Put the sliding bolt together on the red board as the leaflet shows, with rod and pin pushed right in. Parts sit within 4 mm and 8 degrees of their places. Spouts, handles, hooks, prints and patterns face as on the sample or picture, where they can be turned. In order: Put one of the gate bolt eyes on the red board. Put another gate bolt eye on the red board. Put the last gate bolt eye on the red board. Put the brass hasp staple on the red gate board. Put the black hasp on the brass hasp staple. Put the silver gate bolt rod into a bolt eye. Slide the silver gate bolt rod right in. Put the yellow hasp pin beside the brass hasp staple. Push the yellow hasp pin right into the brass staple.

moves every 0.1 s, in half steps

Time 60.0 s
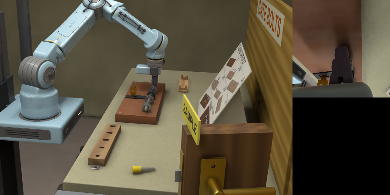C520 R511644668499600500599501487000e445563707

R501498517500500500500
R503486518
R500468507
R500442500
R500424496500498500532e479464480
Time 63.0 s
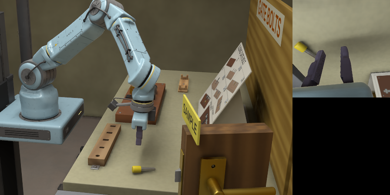C520 R496641538494600501507499600032e467554604

R487516398499464502500
R488518408500464500500
R492522422500466500500
R495518447500476500500
R497512470498484499500
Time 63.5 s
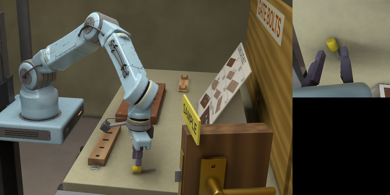C520 R493647515493600500477499597032e464566585

R498504487498492499500
R500500496
hold
hold
R500514500
R498528499
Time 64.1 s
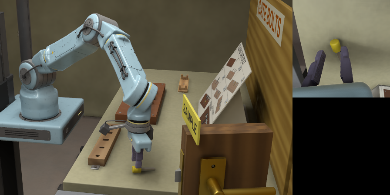C520 R493648513494600499473499596032e464567583

R499534497
R499530497
R499518497
hold
hold
